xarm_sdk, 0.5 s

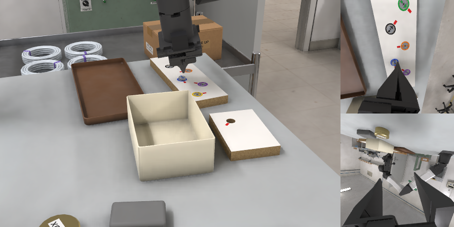R 193 -91 125, 48 84 -26, -85 37 -37, 75. L 528 371 44, 16 8 -98, 98 -10 15, 0. Camera 387 -382 363, 13 86 -49, 99 -16 -1
right.set_servo_cartesian([192.5, -90.5, 125.1, -125.0, 62.8, -61.6])
right.set_gripper_position(850)
left.set_servo_cartesian([528.1, 370.9, 43.9, 171.4, -5.7, 85.0])
left.set_gripper_position(0)

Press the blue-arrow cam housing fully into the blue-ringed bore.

right.set_servo_cartesian([192.8, -90.7, 125.0, -125.1, 62.8, -61.7])
left.set_servo_cartesian([524.5, 370.3, 29.9, 168.5, -6.4, 85.5])
